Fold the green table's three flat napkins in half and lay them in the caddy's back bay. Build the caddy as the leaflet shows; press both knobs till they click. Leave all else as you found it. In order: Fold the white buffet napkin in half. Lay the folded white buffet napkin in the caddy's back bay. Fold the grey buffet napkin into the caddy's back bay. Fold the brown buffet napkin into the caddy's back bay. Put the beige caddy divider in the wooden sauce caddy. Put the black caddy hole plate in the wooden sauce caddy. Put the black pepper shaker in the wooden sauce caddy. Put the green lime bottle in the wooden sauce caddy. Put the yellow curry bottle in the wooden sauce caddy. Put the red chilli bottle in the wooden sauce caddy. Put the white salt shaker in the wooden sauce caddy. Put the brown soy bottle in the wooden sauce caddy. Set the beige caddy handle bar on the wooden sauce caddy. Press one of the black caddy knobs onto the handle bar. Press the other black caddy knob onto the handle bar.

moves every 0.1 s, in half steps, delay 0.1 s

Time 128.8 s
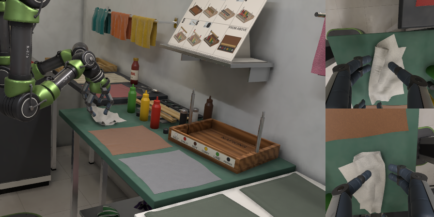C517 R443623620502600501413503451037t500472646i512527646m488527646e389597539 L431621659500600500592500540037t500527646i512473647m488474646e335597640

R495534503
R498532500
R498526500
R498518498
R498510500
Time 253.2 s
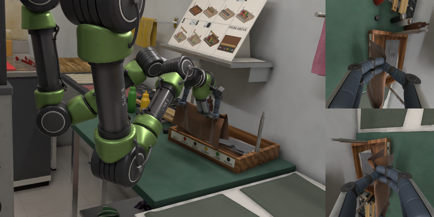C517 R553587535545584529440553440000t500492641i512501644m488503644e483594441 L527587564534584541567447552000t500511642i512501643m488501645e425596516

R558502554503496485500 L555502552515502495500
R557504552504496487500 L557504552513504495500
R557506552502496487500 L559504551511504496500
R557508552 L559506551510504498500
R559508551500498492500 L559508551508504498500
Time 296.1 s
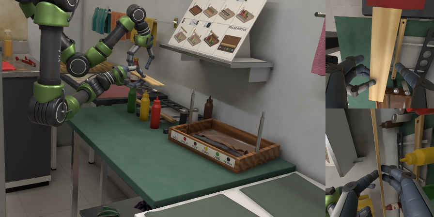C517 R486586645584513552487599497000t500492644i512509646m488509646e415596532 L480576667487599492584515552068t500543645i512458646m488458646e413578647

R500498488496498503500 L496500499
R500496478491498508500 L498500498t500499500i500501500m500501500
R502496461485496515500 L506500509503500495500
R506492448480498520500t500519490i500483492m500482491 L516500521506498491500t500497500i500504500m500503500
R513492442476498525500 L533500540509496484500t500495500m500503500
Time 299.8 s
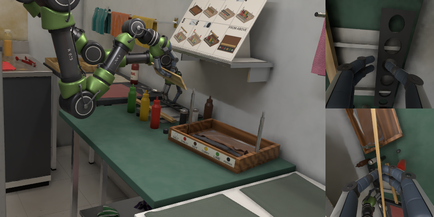C517 R514570609543588518418547467000t500492644i512509646m488509646e433594555 L524622694501600501584499554023t500521646i512480646m488481646e426565656

L506506489497498505500
L506506489
L504508491498500502500
L502512491498500502500
L501512494
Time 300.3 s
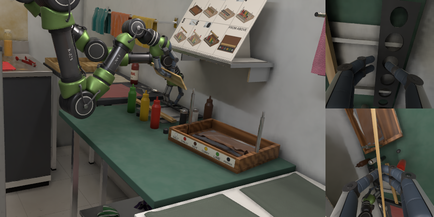C517 R515570609543588518418547467000t500492644i512509646m488509646e433594555 L525624692498600499584502554023t500521646i512480646m488481646e429561656

L501512494
L499514496
L499514496
Rt500518491m500481491 L498514498
L498512498
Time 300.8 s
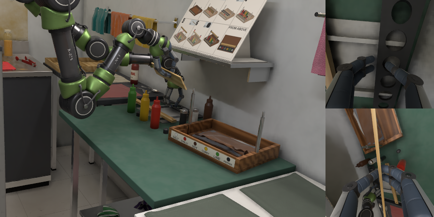C517 R515570609543588518418547467000t500492644i512509646m488509646e433594555 L526627691498600498584503555023t500521646i512480646m488481646e430559656

L498508498
L498506498
hold
hold
hold
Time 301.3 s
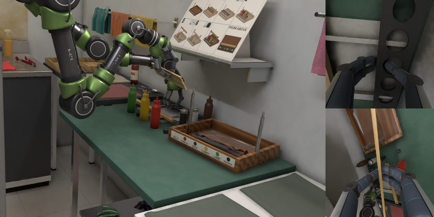C517 R515570609543588518418547467000t500492644i512509646m488509646e433594555 L526629691498600498584503554023t500521646i512480646m488481646e431559656

Lt500498500i500501500m500501500
Lt500494500i500505500m500504500
hold
Lt500494499i500505500m500504500
Lt500494500i500505500m500504500
Li500505500m500504500
Lt500499500i500501500m500501500
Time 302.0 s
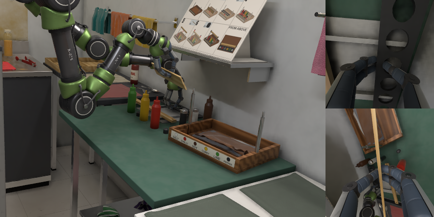C517 R515570609543588518418547467000t500492644i512509646m488509646e433594555 L526629691498600498584503555012t500514646i512485647m488485646e431559656

Lt500491495i500507496m500506497
Lt500484491i500512494m500511495
Li500513495m500512495
Lt500483492i500514495m500513495
Lt500482491i500516493m500515494
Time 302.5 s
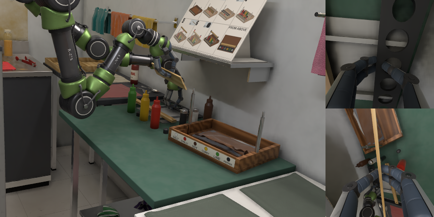C517 R515570609543588518418547467000t500492644i512509646m488509646e433594555 L526629691498600498584503555008t500512644i512486646m488486646e431559656

hold
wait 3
L496496499
hold
hold
hold
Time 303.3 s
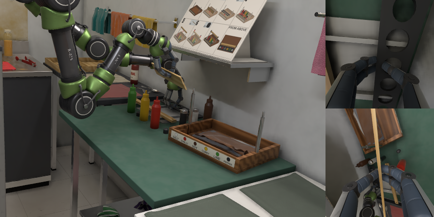C517 R515570609543588518418547467000t500492644i512509646m488509646e433594555 L526629691498600498584503555008t500512644i512487646m488486646e431559656

L498490500
Rm500481489 L496484501
L495476503
L489472506
L475460517
L456450527
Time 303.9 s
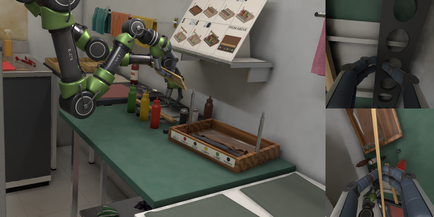C517 R515570609543588518418547467000t500492644i512509646m488509646e433594555 L526626691498600498584503554008t500512644i512487646m488486646e430560656

L439438531
L430434528
L426428519500498500500
L429426510502496498500
L429424502504494497500
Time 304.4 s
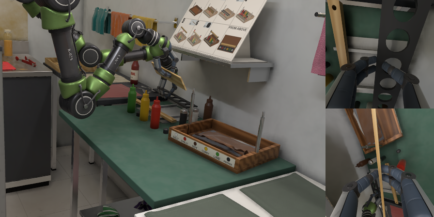C517 R514570609543588518418547466000t500492644i512509646m488509646e433594555 L516615696498600499584502555008t500512644i512487646m488486646e421569657

L426426498505492495500
L424430497505490495500
L419434494505490495500
L415440492503492495500
L411446491503492495500
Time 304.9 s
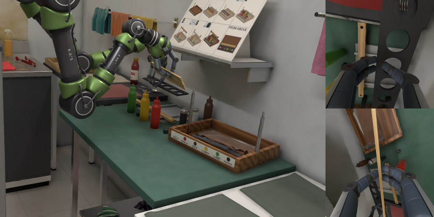C517 R514570609543588518418547467000t500492644i512509646m488509646e433594555 L502602697502600501581498559008t500512644i512487646m488486646e412577655

L408450490503492495500
L406454490504492497500m500516493
L404458489504492497500
L404464487504492497500
L401474485505492495500
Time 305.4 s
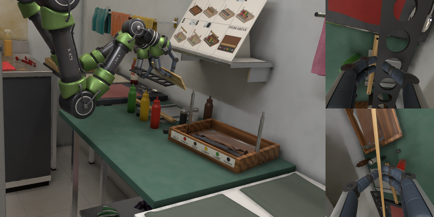C517 R514570609543588518418547466000t500492644i512509646m488509646e433594555 L485592695505600504578494563008t500512644i512487646m488486646e402584653

L399480483505492495500
L399488483505492495500
L398492481504492497500
Ri500482491m500481490 L398498479504492497500
L398498479504494497500
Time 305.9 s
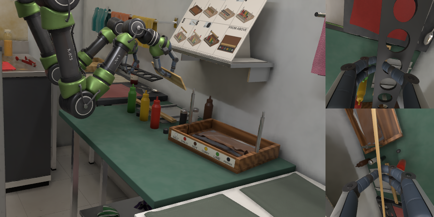C517 R514570609543588518418547466000t500492644i512509646m488509646e433594555 L466589692508599508574489567008t500512644i512487646m488486646e389591648

L398498478503494495500
L400498477503494495500
L408498478503494495500
L418500480504494497500
L436498484
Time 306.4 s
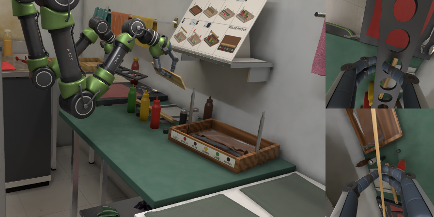C517 R514570609543588518418547466000t500492644i512509646m488509646e433594555 L447589689511599510571485569008t500512644i512487646m488486646e373595642

L453498489502496500500
L472498493
hold
L493498497
hold
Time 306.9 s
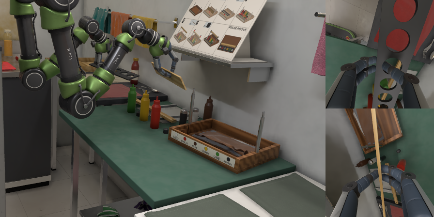C517 R514570609543588518418547466000t500492644i512509646m488509646e433594555 L438589687512599512569483571008t500512644i512487646m488486646e365597638

hold
hold
hold
hold
L500500498
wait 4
B500496500
B499488500
B498478500
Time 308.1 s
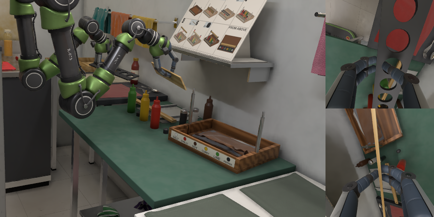C517 R514570609543588518418547466000t500492644i512509646m488509646e434594555 L438589687511599512569484571008t500512644i512487646m488486646e365597637

B497470500
L502496489502500500500 B497462500
B496454500
R500498498 B496447500
L500498498t500483492 B495441500
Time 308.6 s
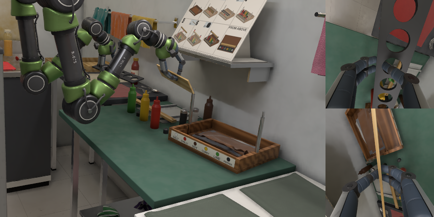C517 R522570594543588518418547467000t500492644i512509646m488509646e441594540 L446589672512599512569483571008t500512644i512487646m488486646e373597623

B495436500
B494432500
B494428500
B494426500
B494425500
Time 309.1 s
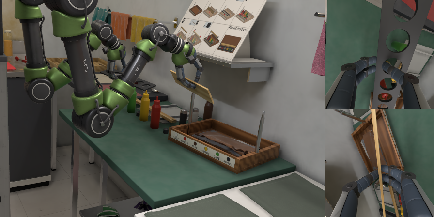C517 R537570565543588518418547466000t500492644i512509646m488509646e456594511 L461589643512599512569483571008t500512644i512487646m488486646e388597593

B493426499
B493426499
B494429500
B495432500
B495437500
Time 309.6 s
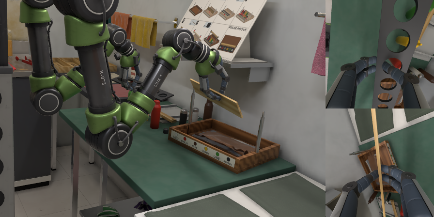C517 R555570531543588518418547467000t500492644i512509646m488509646e474594477 L478589608512599512569483571008t500512644i512487646m488486646e405597560

B495442500
B496448500
Lm500517492 B496455500
B497463500
B497472500
